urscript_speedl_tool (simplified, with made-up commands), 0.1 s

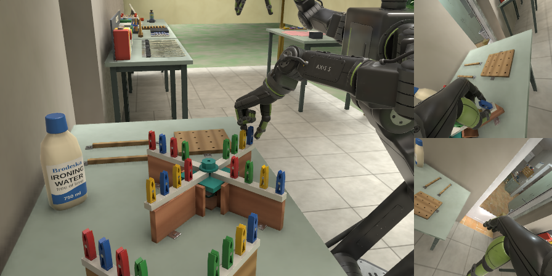R 175 81 1442, 0 100 0, -100 0 1, 96, tips 15 -12 123, 21 106 124, 4 106 125, -13 107 122, -28 104 102. L 115 344 885, -3 100 2, 81 3 -58, 8, tips 15 -32 124, 15 -63 125, 6 -45 63, -10 -42 56, -22 -42 51. Base. Camera 464, 0 38 93, 100 0 0

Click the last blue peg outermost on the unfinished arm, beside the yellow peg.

right: speedl(in_tool([0.000, 0.000, 0.000, 0.00, 0.00, 0.00]), a=5)
right: rq_move(0)
right: set_thumb([0.000, 0.000, 0.000])
right: set_index([0.000, 0.000, 0.000])
right: set_middle([0.000, 0.000, 0.000])
right: set_ring([0.000, 0.000, 0.000])
right: set_little([0.000, 0.000, 0.000])
left: speedl(in_tool([-0.001, -0.003, -0.091, 0.00, -0.02, -0.62]), a=5)
left: rq_move(186)
left: set_thumb([0.000, 0.110, 0.000])
left: set_index([0.000, -0.111, 0.001])
left: set_middle([0.000, 0.030, 0.020])
left: set_ring([0.000, 0.020, 0.010])
left: set_little([0.004, 0.026, 0.026])
set_base([0.000, 0.000, 0.00])
